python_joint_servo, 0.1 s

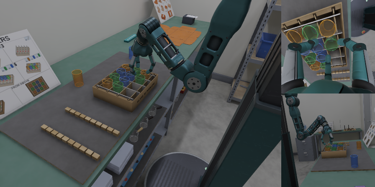R joints 3 1 130 -28 -96 -149, 399 -71 126, 4 -4 -100, -70 72 -5, 59, tips 0 -39 153, 33 19 153, -32 19 153. Torso joints 715. Base. Camera 57 622 569, 34 -72 -61, -88 -47 5
arm.servo_j([0.049, 0.016, 2.266, -0.485, -1.669, -2.594])
arm.gripper.move(0.059)
arm.move_thumb(0.000, -0.039, 0.153)
arm.move_index(0.033, 0.019, 0.153)
arm.move_middle(-0.032, 0.019, 0.153)
torso.move(0.715)
base.move(0.000, 0.000, 0.000)

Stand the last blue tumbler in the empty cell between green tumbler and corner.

arm.servo_j([0.171, 0.111, 2.178, -0.417, -1.632, -2.683])
arm.gripper.move(0.067)
arm.move_thumb(0.000, -0.042, 0.152)
arm.move_index(0.036, 0.021, 0.153)
arm.move_middle(-0.036, 0.021, 0.152)
